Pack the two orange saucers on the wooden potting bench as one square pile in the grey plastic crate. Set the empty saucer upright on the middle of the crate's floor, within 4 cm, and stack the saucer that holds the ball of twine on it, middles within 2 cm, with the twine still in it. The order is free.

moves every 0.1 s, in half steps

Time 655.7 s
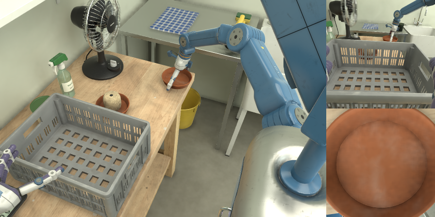C545 R523721520483598509548500588126t500409635i512590637m488591637e578625454 L421657354540508591592498460126t500575645i512426647m488426647e475621284

hold
R513492494t500505504i500494504m500491505
hold
R514492493t500506504i500494504m500492505
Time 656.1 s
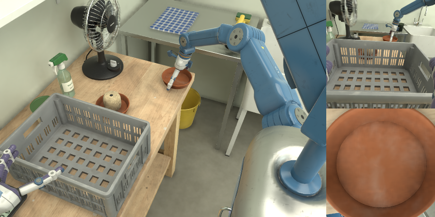C545 R523721521483598509548500588126t500413638i512585640m488584640e578625454 L421657354540508591592498460126t500575645i512426647m488426647e475621284

R512492492t500506504i500495503m500500501
Rt500506503i500499500m500501499
Rt500505503
Rt500505502i500495503m500492504
Rt500515506i500484507m500482508
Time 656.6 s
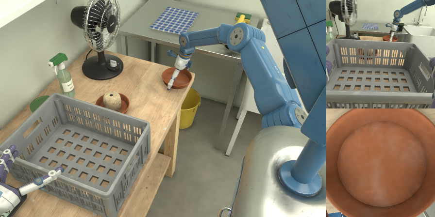C545 R523720520483598509548500588126t500418641i512585640m488585640e578625454 L421657354540508591592498460126t500575645i512426647m488426647e475621284

R513494494500502498500t500527509i500474510m500473510
Rt500529508i500472509m500472509
Ri500474508
R512494492t500529508m500475508
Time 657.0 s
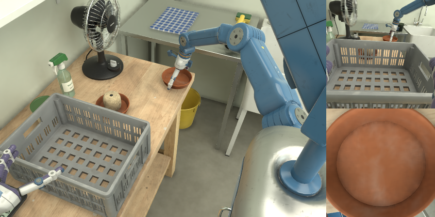C545 R523720521484598510549500587126t500420641i512581642m488580642e578625454 L421657354540508591592498460126t500575645i512426647m488426647e475621284

R512486492i500475508
R512472492
R506452489500500500500
R497436483500498500500
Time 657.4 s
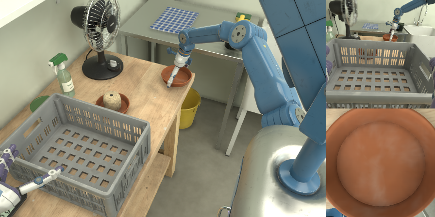C545 R522715520483598509548500588126t500420642i512580642m488580642e579623453 L420657355540508591592498460126t500575645i512426647m488426647e475621284

R480426469500494500500
R459424457502490500500
R450432445500488500500
R445438438500488500500
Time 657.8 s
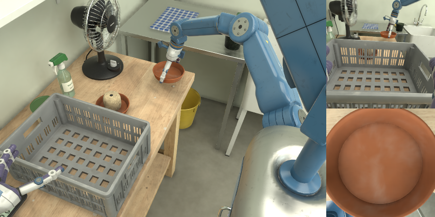C545 R510702511483598508540500591126t500420642i512580642m488580642e577615450 L420657355540508591592498460126t500575645i512426647m488426647e475621284

R443444436500488500500
R444446432500488500500
R447448428500488500500
R445448426500488500500
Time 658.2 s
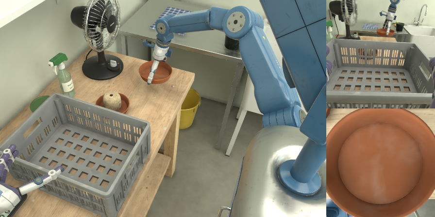C545 R495692497482598506531499595126t500420642i512580642m488580642e570606444 L420657355540508591592498460126t500575645i512426647m488426647e475621284

R448452424500486500500
R448454424500486500500
R448456422500488502500
R448456421500488502500
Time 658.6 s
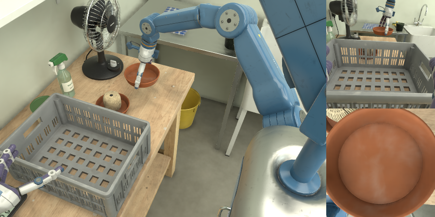C545 R482684481482598505521499598126t500420642i512580642m488580642e562598434 L420657355540508591592498460126t500575645i512426647m488426647e475621284

R453458419498488502500
R453458417498490502500
R453460417500490500500
R455462416500488500500
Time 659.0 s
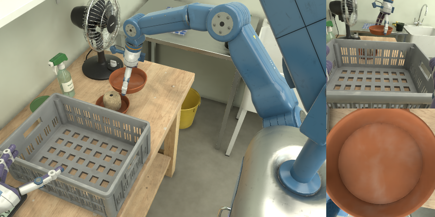C545 R469677463482598503512499599126t500420642i512580642m488580642e553592423 L420657355540508591592498460126t500575645i512426647m488426647e475621284

R456466412500488502500
R456468412500488502500
R456470412500488502500
R459474410498490502500
